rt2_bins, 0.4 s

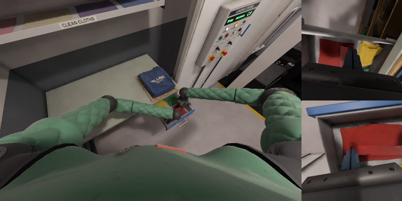R 616 -318 757, -13 -11 -98, -64 77 0, 2. L 517 -136 755, 34 29 -89, 76 48 44, 2. Base. Head 0 58. Camera 133 -6 1664, 52 0 -85, 0 -100 0

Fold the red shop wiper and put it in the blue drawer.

0 128 128 128 128 128 128 248 135 131 128 134 120 132 248 128 128 128 128 128
